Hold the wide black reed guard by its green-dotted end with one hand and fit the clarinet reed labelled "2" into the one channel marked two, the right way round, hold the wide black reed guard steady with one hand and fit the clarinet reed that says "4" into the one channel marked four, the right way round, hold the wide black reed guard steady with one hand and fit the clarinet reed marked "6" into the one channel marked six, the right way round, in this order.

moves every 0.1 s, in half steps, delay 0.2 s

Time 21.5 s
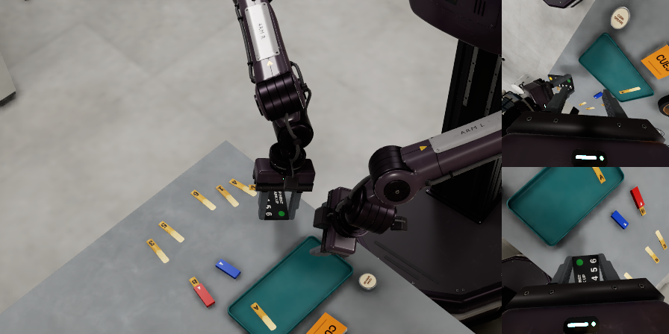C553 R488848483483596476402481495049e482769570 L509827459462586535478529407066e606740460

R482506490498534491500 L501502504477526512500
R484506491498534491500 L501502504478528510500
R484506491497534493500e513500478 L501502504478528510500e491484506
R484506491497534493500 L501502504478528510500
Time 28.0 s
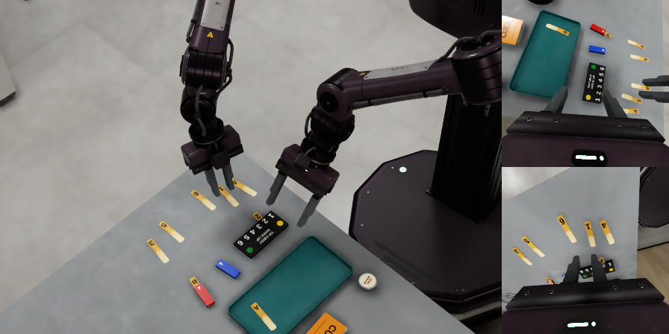C553 R462847503519595474583499555021e474746585 L493845483457582461423489563066e576743480

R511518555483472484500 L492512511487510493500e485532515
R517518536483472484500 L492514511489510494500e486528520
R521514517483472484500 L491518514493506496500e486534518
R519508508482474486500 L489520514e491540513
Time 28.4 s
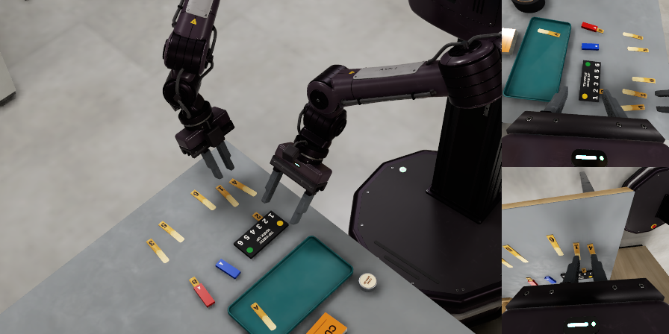C553 R464851515537588469568497573021e472749595 L491849486458579457428499569066e573750484

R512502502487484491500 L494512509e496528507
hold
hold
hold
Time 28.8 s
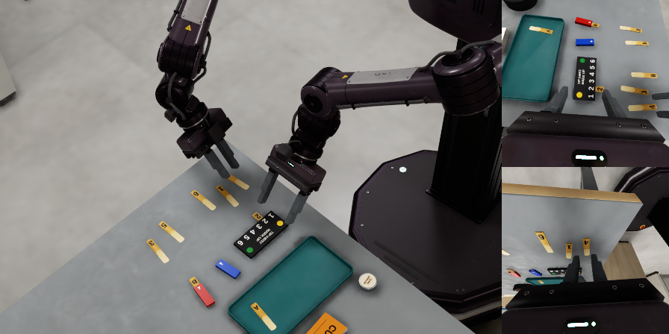C553 R466853516547582466558500581021e472751594 L489852488458579456428501570066e572755485

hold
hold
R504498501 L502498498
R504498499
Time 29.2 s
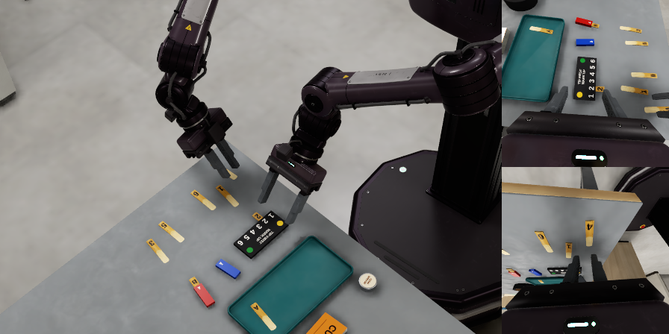C553 R466853516546582466559500581021e472751594 L489852488458579456428500570066e572755485

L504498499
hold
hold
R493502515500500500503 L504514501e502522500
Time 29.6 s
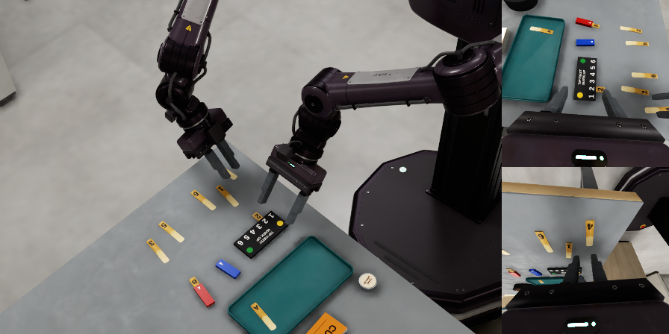C553 R466853516546582466559500581021e472751594 L489852488458579456428500570066e572755485

R482506527500502500500 L504530501e504538501
R477508532500504500500 L504530501e504536503
R477508532500504500500 L502520500e498522508
R479506532500504500500 L504516499
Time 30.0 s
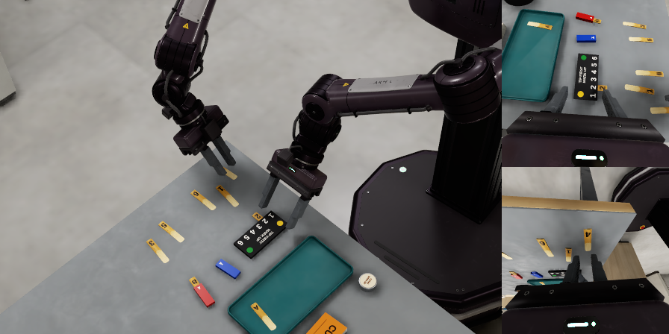C553 R462854520546582466560500580024e472752596 L489857488458579456428500570066e573760485

R480506529500504500500 L504512503
R489512516
R499516506 L502502500
R504516501
